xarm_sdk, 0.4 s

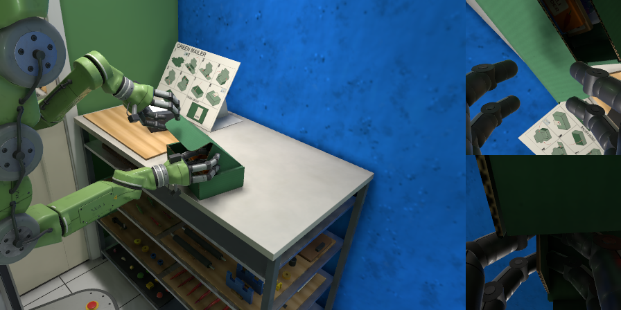R 510 -126 939, 100 -6 6, 5 100 6, 0, tips 19 -8 145, 18 5 145, -18 8 146, -18 -5 146. L 436 24 1028, 78 -1 -63, -50 60 -63, 45, tips 19 30 147, 18 -30 146, -18 -30 146, -18 30 147. Base. Camera 58 -890 1459, 49 72 -49, 85 -53 6
right.set_servo_cartesian([510.1, -125.8, 938.6, 44.7, 85.0, 41.4])
right.set_gripper_position(0)
right.move_thumb(18.8, -7.8, 144.9)
right.move_index(18.4, 4.8, 145.4)
right.move_middle(-18.4, 7.9, 145.9)
right.move_ring(-18.4, -4.6, 145.9)
left.set_servo_cartesian([435.6, 23.7, 1027.9, -135.1, 27.4, -115.6])
left.set_gripper_position(300)
left.move_thumb(18.6, 30.2, 146.5)
left.move_index(18.4, -30.3, 146.3)
left.move_middle(-18.4, -30.0, 146.5)
left.move_ring(-18.4, 30.4, 146.6)
base.move(0.0, 0.0, 0.0)

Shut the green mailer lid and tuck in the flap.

right.set_servo_cartesian([510.7, -126.1, 938.4, 44.0, 84.8, 40.7])
right.move_thumb(18.8, 12.7, 133.6)
right.move_index(18.4, -27.1, 123.4)
right.move_middle(-18.4, -23.0, 125.7)
right.move_ring(-18.4, 28.4, 123.4)
left.set_servo_cartesian([469.3, -26.1, 1036.2, -152.9, 6.0, -100.1])
left.set_gripper_position(299)
left.move_thumb(18.6, 30.4, 146.2)
left.move_index(18.4, -30.2, 145.9)
left.move_middle(-18.4, -30.0, 146.4)
left.move_ring(-18.4, 30.9, 145.9)
base.move(-0.1, -0.2, 0.0)
